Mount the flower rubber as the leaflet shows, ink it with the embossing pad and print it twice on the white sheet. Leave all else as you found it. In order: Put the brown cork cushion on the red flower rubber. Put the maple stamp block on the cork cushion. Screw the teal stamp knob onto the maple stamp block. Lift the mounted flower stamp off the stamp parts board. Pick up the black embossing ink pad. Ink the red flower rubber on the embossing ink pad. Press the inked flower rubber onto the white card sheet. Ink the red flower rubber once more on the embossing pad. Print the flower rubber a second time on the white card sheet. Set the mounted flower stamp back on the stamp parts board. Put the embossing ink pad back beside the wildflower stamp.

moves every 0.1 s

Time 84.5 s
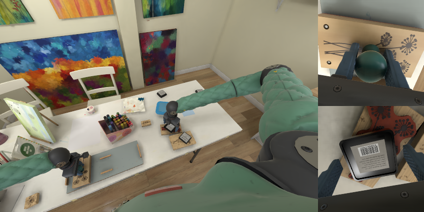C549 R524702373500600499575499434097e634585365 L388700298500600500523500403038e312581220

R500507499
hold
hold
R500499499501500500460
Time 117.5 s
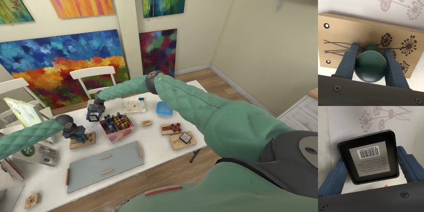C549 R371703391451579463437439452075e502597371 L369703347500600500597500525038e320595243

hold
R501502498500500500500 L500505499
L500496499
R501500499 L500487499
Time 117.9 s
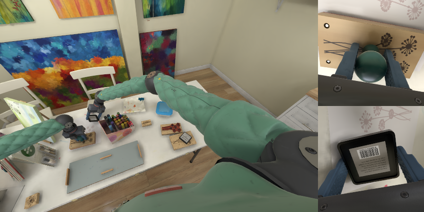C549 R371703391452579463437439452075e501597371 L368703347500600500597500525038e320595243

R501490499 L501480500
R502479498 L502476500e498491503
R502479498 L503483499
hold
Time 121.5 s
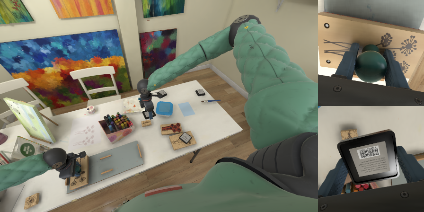C549 R488669376506599487543485411075e592547388 L387697296500600500530500405038e313582214

R548528494505485502500e545534487 L501506499e501503507
R546528494505486503500e545533484
R546533493505486503500e542530483
R545530494504486503500e543528480
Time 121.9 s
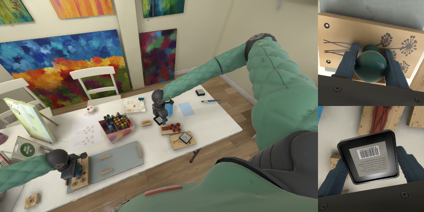C549 R507683373504600495561493421075e612561381 L387700296500600500530500405038e313583215

R542528495504486503500e540528478
R537527495504488503500
R526522497503492502500 L501498499
R515519498501495502500
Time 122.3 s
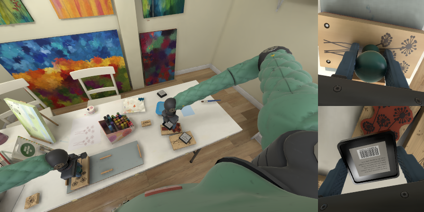C549 R522695372501600500574500432075e626569373 L387700296500600500530500405038e312583215

R506515499
R503515499
R501514499
R501512499
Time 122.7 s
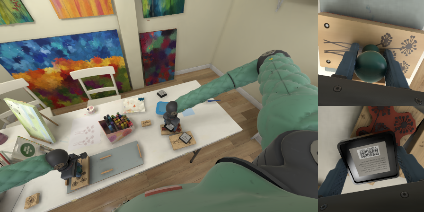C549 R524701372500600500575500434075e627573372 L387700296500600500530500405038e313583215

R501507499
hold
hold
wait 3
L500498500
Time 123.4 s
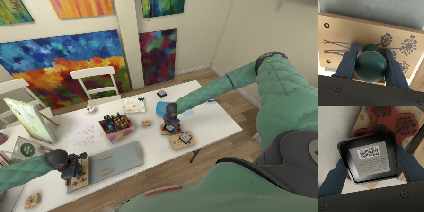C549 R524703372500600500575500434075e626574372 L387700296500600500530500405038e313583215

hold
L500498499
hold
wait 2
R501499499500500500515 L501499500500500500510
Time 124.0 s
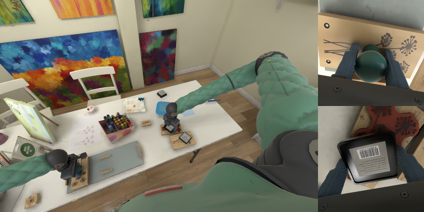C549 R524703372500600500575500434075e626574372 L387700296500600500530500405038e313583215

L501499500500500500508
hold
hold
R501497499501500500503 L501497499500500500513
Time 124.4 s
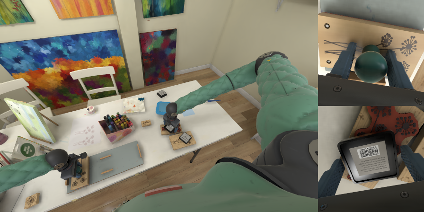C549 R524703372500600500575500434090e626574372 L387700296500600500530500405046e313583215

R501490499e504501498 L501489499
R501479499500500500507e510501494 L501478499500500500536
R501465499e513494493 L501465499
R501454499500500500507e514484494 L501455499500500500535
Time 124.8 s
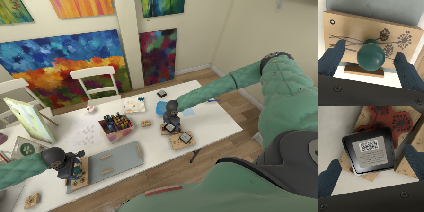C549 R524695371500600500575500434100e631572370 L387692296500600500530500405082e312580212

R501449500e510478496 L500450499
R501453499500500500503 L501452499500500500508
R500462499 L501461500
R500474499 L501473500
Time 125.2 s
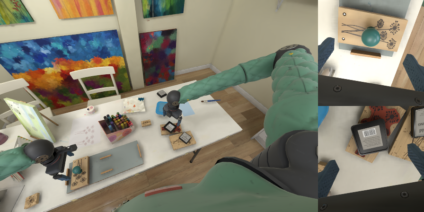C549 R524676372500600501575501434110e636564367 L387673296500600500530500405110e311572207

R501487500 L500487499
L500494500
R501499499
hold
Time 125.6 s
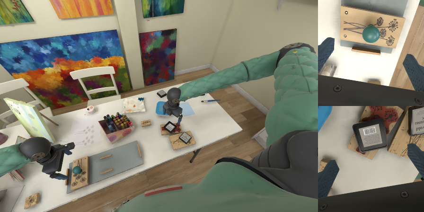C549 R524673372500600500575500434110e637563367 L386670296500600500530500405110e311571205

hold
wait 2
R501500499 L502499499
hold
L501499499
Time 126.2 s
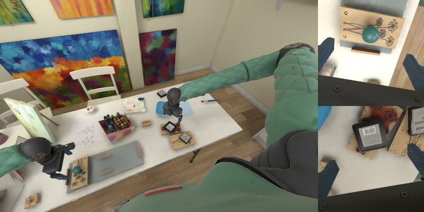C549 R524673372500600500575500434110e637563367 L387670296500600500530500405110e311571206

hold
hold
hold
hold
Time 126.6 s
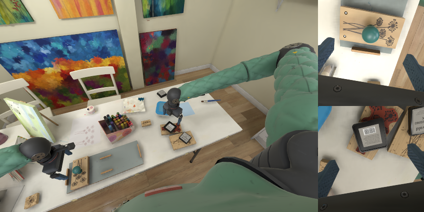C549 R524673372500600500575500434110e637563367 L387670296500600500530500405110e311571205

hold
hold
